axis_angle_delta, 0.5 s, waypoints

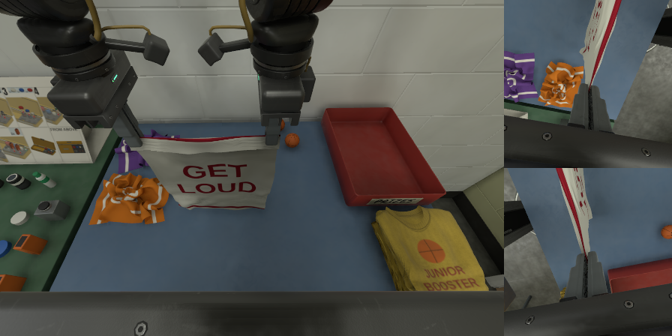R 371 -34 1177, 0 0 -100, 100 3 0, 3. L 366 197 1177, 0 0 -100, -100 -2 0, 2. Base. Head 0 54. Camera 123 0 1429, 58 0 -81, 0 -100 0

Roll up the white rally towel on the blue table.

right position: 0.0 0.0 0.0; gripper: 0.5
left position: 0.0 0.0 0.0; gripper: 0.1
base: 0.0 0.0 0.0
head: -0.1 0.0
